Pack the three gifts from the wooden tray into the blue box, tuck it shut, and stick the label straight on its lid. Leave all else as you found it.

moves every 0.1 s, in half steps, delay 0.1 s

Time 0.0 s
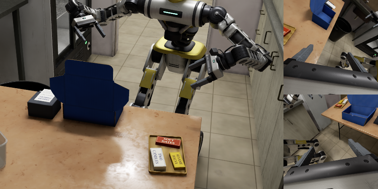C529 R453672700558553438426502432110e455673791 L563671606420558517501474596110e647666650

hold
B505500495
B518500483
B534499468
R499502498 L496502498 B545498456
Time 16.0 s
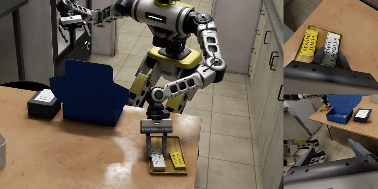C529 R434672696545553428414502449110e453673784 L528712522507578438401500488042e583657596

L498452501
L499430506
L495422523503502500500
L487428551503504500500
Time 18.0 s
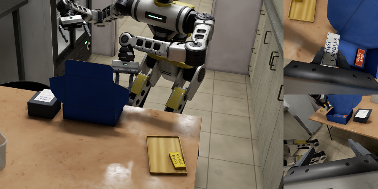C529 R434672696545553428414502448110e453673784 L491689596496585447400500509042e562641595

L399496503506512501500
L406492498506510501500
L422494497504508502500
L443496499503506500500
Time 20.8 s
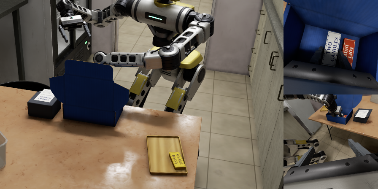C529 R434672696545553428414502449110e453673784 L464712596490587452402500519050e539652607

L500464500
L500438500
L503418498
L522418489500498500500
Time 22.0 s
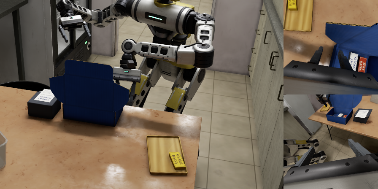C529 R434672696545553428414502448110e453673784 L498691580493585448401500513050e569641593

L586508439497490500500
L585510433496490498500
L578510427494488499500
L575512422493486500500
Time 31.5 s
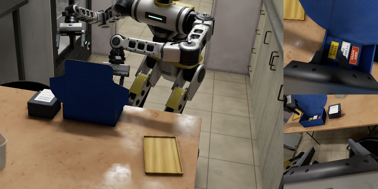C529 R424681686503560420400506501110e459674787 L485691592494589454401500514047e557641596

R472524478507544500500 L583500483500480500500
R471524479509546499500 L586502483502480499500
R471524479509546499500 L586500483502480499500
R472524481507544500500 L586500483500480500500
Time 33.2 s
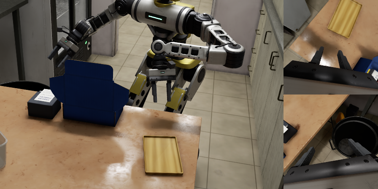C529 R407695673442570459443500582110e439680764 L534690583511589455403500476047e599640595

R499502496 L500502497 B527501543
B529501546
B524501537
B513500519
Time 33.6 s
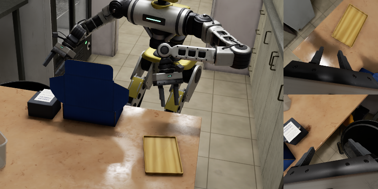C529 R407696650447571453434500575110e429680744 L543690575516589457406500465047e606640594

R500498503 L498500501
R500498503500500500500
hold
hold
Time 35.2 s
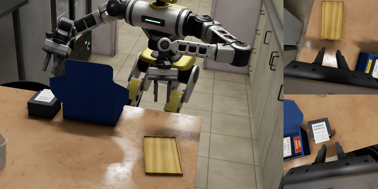C529 R412683622474580445404484523030e415672715 L531683571500592460402508518036e603637591

R513478459514460502500 L466482500507542495497
R514478461515460504500 L466482500507542495497
R515480462515460504500e497488465 L466482500507540495500e482484496
R513480464513460505500e503482442 L466482500507542495500
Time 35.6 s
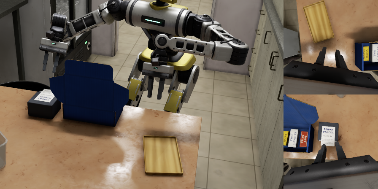C529 R415678613488585449402481491030e413668702 L523679571492594466413510548030e599635590

R513480464515460504500 L466482500507542495500
R513482464515460504500 L466482500507542495500
R513482466513460505500 L466480500505542494500
R512484469515460504500 L466482500505542494500
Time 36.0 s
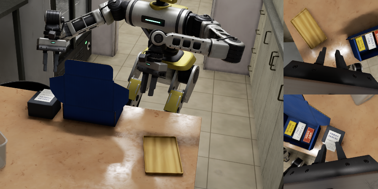C529 R418673605500590457411480460030e414663689 L516675571486596475433510574030e595633589

R512484469515460504500 L468482500507542495500
R512484469513462505500e508454453 L468482500507542495500
R512484469512462504500e506444457 L468482500507542495500
R511484470514460502500e512444455 L467482502505542494500
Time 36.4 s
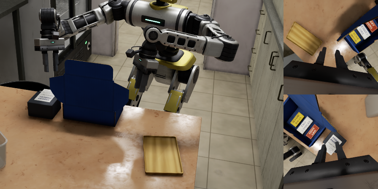C529 R421670598508595469428484433030e416654677 L509671571484597484460508591030e588631588

R511484470515460504500e520444452 L468480500505540494500
R512484469513460505500e526442450 L468480500507540495500
R511484470513462505500 L470482499507540495500
R508484470513462505500 L473486500507536495500
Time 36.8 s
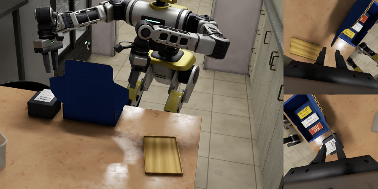C529 R423666591513598483452491413030e421642667 L501666571485599494491504599030e579629587

R509484471512464504500 L478488501505530497500
R507486478510472503500 L483488500503524498500
R504492488507480503500 L486490500503522498500
R501498494504490502500 L490496500
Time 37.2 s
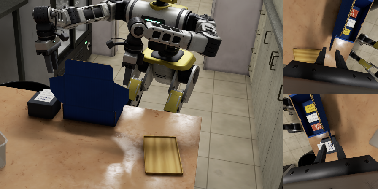C529 R425663585513599496477499403030e432632655 L496663571487599502515500599030e571627588

R500500497 L496498501499504498500
R500500497500500500500
L500500500
R500500500
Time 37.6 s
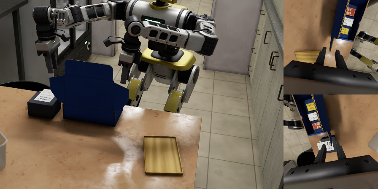C529 R426663585512599498481500402030e435629653 L495663571489599503521500598030e568626588

hold
hold
R502512499502500499500 L500512500501498502500
R503526498 L497526500503496500500
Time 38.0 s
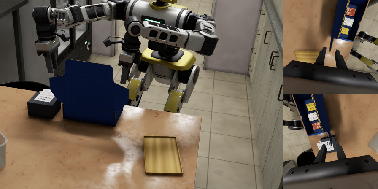C529 R426663585512599498481500402030e434630653 L495663571489599503520500598030e568626588

R505542497503500500500 L494542499504492499500
R503550498504502499500 L493550500504490499500
R505544497 L496544501503492500500
R503532498502500499500 L496532501503496500500
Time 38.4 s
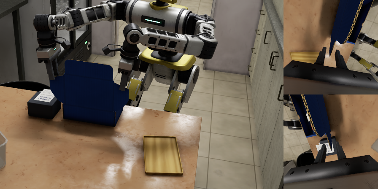C529 R427671584513599500481503402030e435633652 L494671571488599505515497599030e568631588

R500516500502500499500 L498516501
R500506500
hold
hold
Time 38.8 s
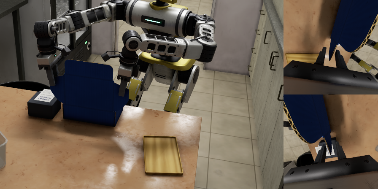C529 R427675584513599501480504402030e435635652 L493675571488599506514496599030e568633588

R500500500500500500470 L500500500500500500470
hold
hold
hold
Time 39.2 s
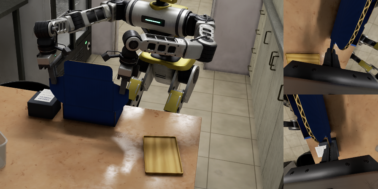C529 R427675584513599501480504402002e435635652 L493675571488599506514496599002e568633588

R500500500500502500500 L500500500500498500500
R501500502498508501500 L500500503499492498500
R502500506498516501500 L501500504499484498500
R503500510497526502500 L500500510496474498500
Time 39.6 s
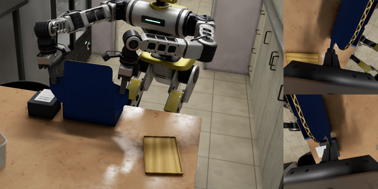C529 R427675584513599500476504403002e435636652 L493675571488599505509497599002e569633588

R505500514497536502500 L500500514496464498500
R506500515497540502500 L500500517496460498500
R508500514497542502500 L498500518496460498500
R509500516497544502500 L497500517494458499500
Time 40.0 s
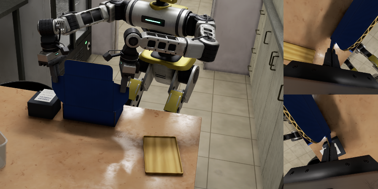C529 R428675587511599494451501413002e428641658 L494675574487599498483500599002e570632588

R510500515497544502500 L497500517496458501500
R511500512497542502500 L496500515496458501500
R511502512496542501500e488522518 L494500516496458501500
R511502512496542501500e492524516 L492502516496460501500
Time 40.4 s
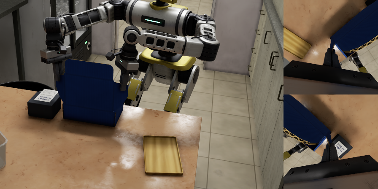C529 R430675590508599488426498433002e423645664 L493675578488599491453503588002e571632588

R513502511496542501500e488510518 L492502516497460502500
R513502511496542501500e485500520 L492502516497458502500
R514502510496544501500e489500515 L490502514497458502500
R513502508496544498500 L489502513497460502500
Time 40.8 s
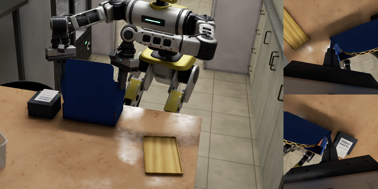C529 R433676593504598482408496460002e420648669 L491676581490598484428504569002e569631588

R513502505496542498500 L489502513497460502500
R513502505496542498500 L488502511496460505500
R513502505496542498500 L488502511496460505500
R512502504496542498500 L487502509496458505500e479494505
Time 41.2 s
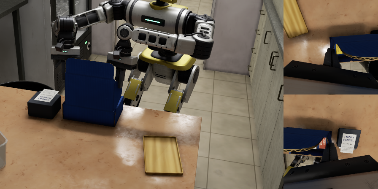C529 R436676594499597478400497492002e419649671 L489676583493597479410503544002e565631589

R512502504493542497500 L487504509495460506500e479494505
R513506508487536499500 L492508513486468508500e483496504
R512512514478526501500 L497512520477478509500
R509518523469514505500 L500518524467488509500
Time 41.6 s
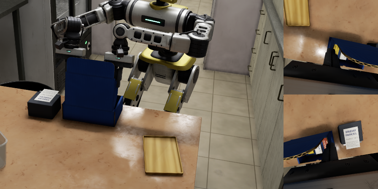C529 R439677595494595469402500520002e418652673 L487677586494595469402500518002e561630589

R506522525464504508500 L504522527463496509500
R504524527463500509500 L506526525461502508500
R505524524465500510500 L505526524463502507500
R503520518473500507500 L503522518472500505500
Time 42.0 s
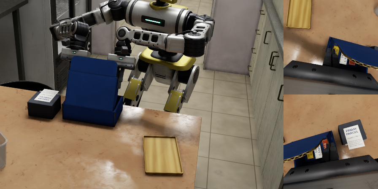C529 R440682601488582444403502523002e413660689 L488682591490582444401499516002e559630590

R503514510482500506500 L503516510481500504500
R502506503492500503500
R501502502 L501504502
hold
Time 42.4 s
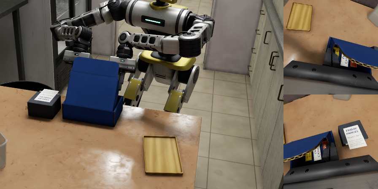C529 R440684603486574434403502522002e412663699 L488684593488574434401498516002e555631591

hold
L501502502500500500516
hold
hold
L499500498
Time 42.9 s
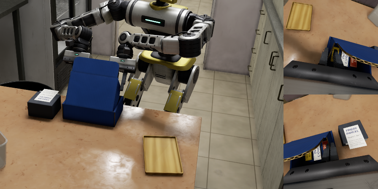C529 R440684603487575435403502522002e412663698 L488685594488574434401498516018e555631591

L501492504
L502480516
L516468523e500470503
L542460524e518440502
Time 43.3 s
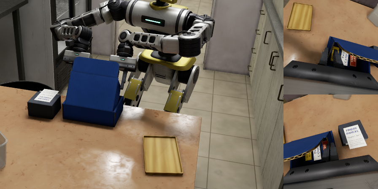C529 R441684603487575435403502522002e412663698 L489683595488574434401498516018e554630591

L554464518506500505500e547434496
L552480505519498516500e580468485
L539490497530496525500e595502482
L520496498534496530500e596524483
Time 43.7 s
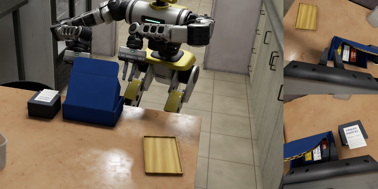C529 R440684603487575435403502522002e412663698 L498676599483577439402491516018e565620590

L506496498534496530500e583538490
L503496498532496528500
L503494498532496528500
L503492500534496530500
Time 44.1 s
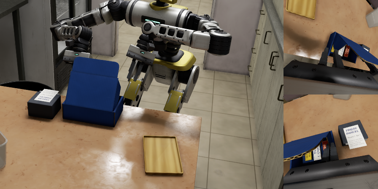C529 R440684603487575435403502522002e412663698 L501675598466584458406466507018e584627588

L502492499534496530500
L502492499534496530500
L502492499534496530500
L500492500534496530500
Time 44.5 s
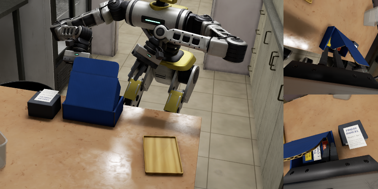C529 R440684603487575435403502522002e412663698 L502673598448582479417445493018e600634590

L497490500534496530500
L494488499534496530500e547516521
L493488500532496528500
L493488500531496530500
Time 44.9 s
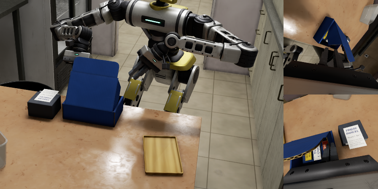C529 R440684603487575435403502522002e412663698 L501670598430571497432432474018e612639595

L490488500532496531500
L487488499534496530500
L486486500534496530500
L486484500534496530500
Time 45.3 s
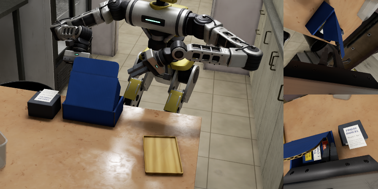C529 R440684603486575435403502522002e412663698 L499668598415553509449427455018e618644599

L486484500534496530500
L484486499534496530500
L484486499531496530500
L486484498531496530500
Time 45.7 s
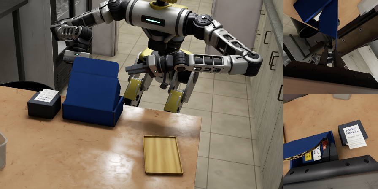C529 R440684603486575435403502522002e412663698 L496664598405528517468431435018e619651601

L489486498529496526500
L490490497521496519500
L494494499514498512500
hold
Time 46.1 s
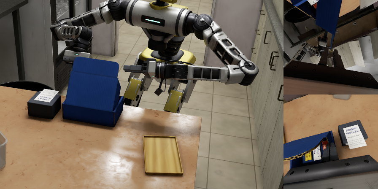C529 R440684603486575435403502522002e412663698 L494661597402506517483441421018e618663604

hold
hold
L490500503497502500504
L476500505
